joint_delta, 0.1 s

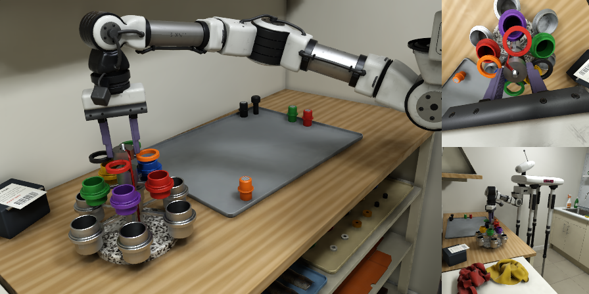R joints -12 106 -86 66 -77 100 -67, 665 449 211, -1 0 -100, 54 84 -1, 40. Torso joints 668. Base. Camera 9 853 541, 63 -65 -41, -73 -68 -5

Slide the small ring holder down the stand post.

R501499499500499498501514 B500500500
